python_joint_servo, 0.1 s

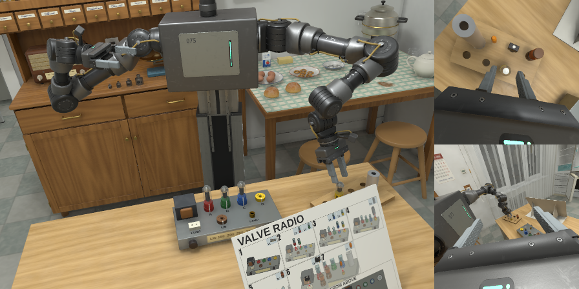R joints 21 58 35 141 -55 40 -72, 335 -255 523, 22 97 -7, 97 -22 -2, 110. L joints 90 56 -119 123 -73 -39 20, 440 436 104, 31 29 -91, 68 -74 0, 42. Torso joints 801. Base. Camera 1503 130 912, -85 -8 -53, -5 100 -7
right.servo_j([0.364, 1.007, 0.615, 2.463, -0.958, 0.696, -1.252])
right.gripper.move(0.110)
left.servo_j([1.571, 0.985, -2.082, 2.146, -1.281, -0.681, 0.343])
left.gripper.move(0.042)
torso.move(0.801)
base.move(0.000, 0.000, 0.000)

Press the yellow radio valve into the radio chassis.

right.servo_j([0.366, 1.009, 0.613, 2.462, -0.957, 0.696, -1.250])
left.servo_j([1.574, 0.987, -2.083, 2.149, -1.281, -0.680, 0.343])
